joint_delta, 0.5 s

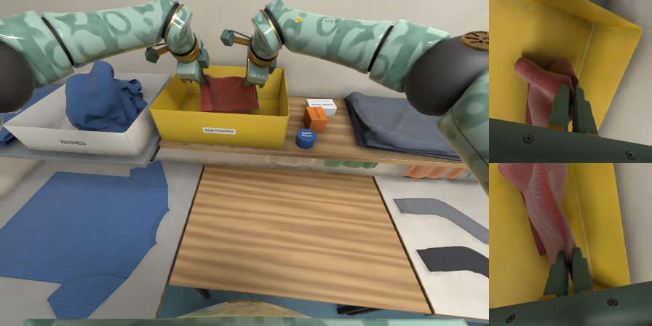R joints 100 8 -97 59 -119 66 -52, 667 -12 561, 59 22 -77, 80 -6 60, 7. L joints 103 18 -102 61 -119 70 113, 685 133 559, 59 -6 -81, 80 -7 59, 7. Torso joints 538. Base. Head 0 48. Camera 98 0 825, 67 0 -74, 0 -100 0

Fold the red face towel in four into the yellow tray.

R488478498442438407528499 L477480518452435393559498
